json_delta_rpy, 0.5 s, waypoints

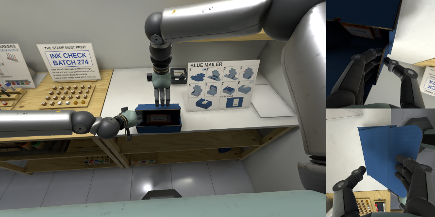R 552 -20 231, 0 -1 -100, -100 -1 0, 70, tips 0 -45 145, 23 43 146, 0 43 146, -23 43 147. L 532 106 131, 71 -30 -64, 21 95 -22, 1, tips 0 15 143, 23 -1 145, 0 -3 145, -23 -5 145. Base. Head -3 52. Camera 130 -3 677, 62 -3 -79, -5 -100 0

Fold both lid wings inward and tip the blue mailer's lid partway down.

{"right": {"position": {"x": 0.1, "y": 0.2, "z": -0.1}, "thumb": {"thumb_x": 0.0, "thumb_y": 0.4, "thumb_z": 0.0}, "index": {"index_x": 0.0, "index_y": 0.5, "index_z": 0.0}, "middle": {"middle_x": 0.0, "middle_y": 0.1, "middle_z": -0.2}, "ring": {"ring_x": 0.0, "ring_y": 0.1, "ring_z": 0.0}}, "left": {"position": {"x": 0.4, "y": 0.3, "z": -1.5}, "rotation": {"roll": 0.1, "pitch": 0.2, "yaw": -0.1}, "grip": 0.31, "thumb": {"thumb_x": 0.0, "thumb_y": 18.1, "thumb_z": 2.2}, "index": {"index_x": 0.0, "index_y": -21.2, "index_z": 0.9}, "middle": {"middle_x": 0.0, "middle_y": -23.0, "middle_z": 1.4}, "ring": {"ring_x": 0.0, "ring_y": -18.9, "ring_z": 1.5}}, "base": {"forward": 0.0, "left": -0.1, "turn_left": 0.0}, "head": {"pan": -0.1, "tilt": 0.0}}
